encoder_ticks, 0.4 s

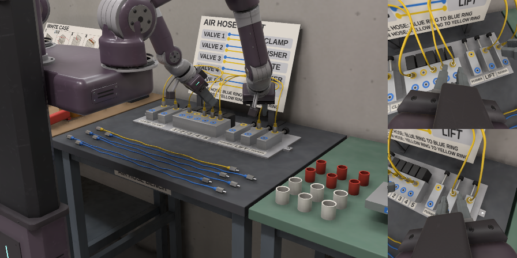R joints 13 59 24 80 -63 -30 21, 587 -211 116, 56 33 -76, 53 -85 2, 24. L joints -24 44 54 58 6 -17 -8, 566 -34 125, 60 -24 -76, -43 -90 -5, 24. Torso joints 907. Base. Camera -731 -1020 621, 73 59 -34, 63 -78 -2
2198,2723,2321,2953,1335,1704,2291,24,1771,2549,2665,2703,2111,1859,1958,24,907,0,0,2048

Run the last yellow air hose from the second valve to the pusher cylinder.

2185,2650,2303,3043,1234,1825,2296,24,1826,2462,2653,2815,1871,1958,1986,24,907,0,0,2048
